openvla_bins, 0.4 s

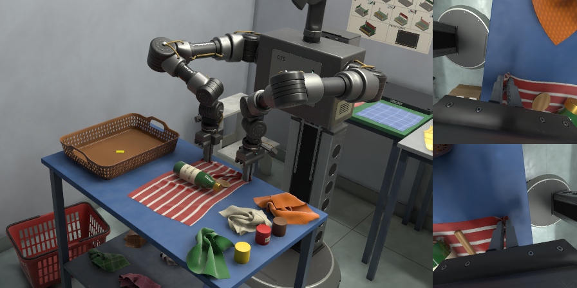R -34 54 1895, -7 88 47, 68 -30 67, 6. L 114 122 1788, -8 88 46, -68 29 -67, 10. Base. Camera 947, 7 -88 -47

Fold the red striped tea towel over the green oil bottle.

122 105 107 128 128 128 0 124 107 106 130 129 125 10 128 128 128
